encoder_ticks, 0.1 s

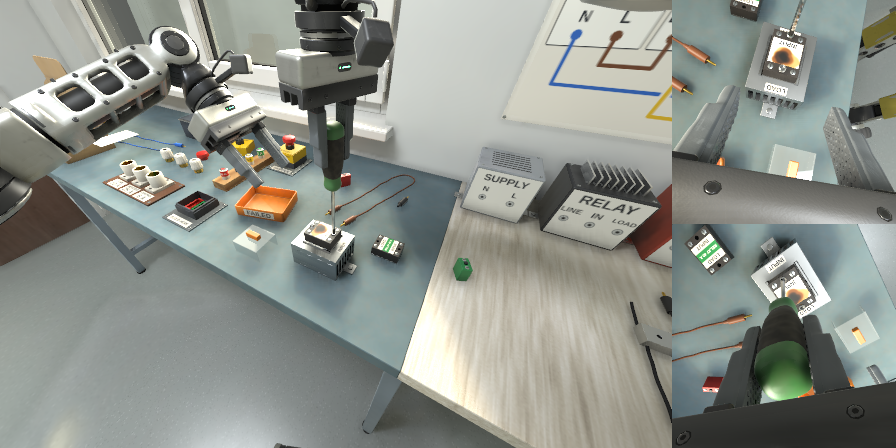R joints 121 0 -100 68 -58 94 20, 440 49 243, 0 -1 -100, -71 70 -1, 29. L joints 87 43 -71 72 124 -96 -74, 488 167 184, -23 -63 -74, -94 34 0, 64. Torso joints 378. Base. Head 6 42. Camera 123 9 398, 74 8 -67, 11 -99 0
3427,2052,913,2820,1388,3115,2277,29,3035,2537,1241,2871,3463,956,1208,64,378,0,0,2048,2119,2526

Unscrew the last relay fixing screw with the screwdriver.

3393,2058,960,2821,1343,3144,1951,19,3035,2537,1241,2870,3463,956,1208,64,378,0,0,2048,2119,2526
